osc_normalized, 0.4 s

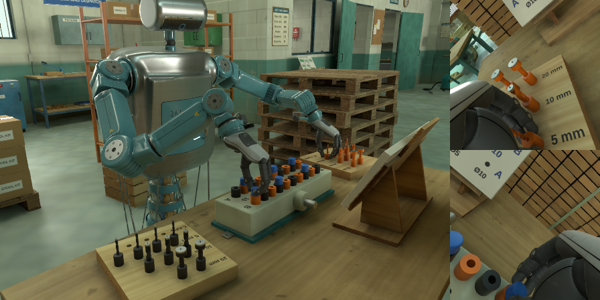R 598 -185 914, 2 0 -100, 100 -10 2, 11, tips 15 33 123, 24 60 125, 5 58 124. L 509 377 848, 0 0 -100, -97 -24 0, 13, tips 16 -32 124, 24 -61 125, 6 -60 125. Base. Camera 1075 -812 1238, -65 71 -28, 74 67 -2

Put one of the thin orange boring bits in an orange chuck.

[0.002, -0.002, 0.105, 0.000, 0.000, 0.000, 1.00, 0.000, 0.000, 0.000, 0.000, 0.000, 0.000, 0.000, 0.000, 0.000, 0.000, 0.000, 0.000, 0.000, 0.000, 0.000, 1.00, 0.004, -0.039, -0.012, -0.003, 0.022, -0.005, 0.001, 0.017, -0.005, 0.000, 0.000, 0.000]
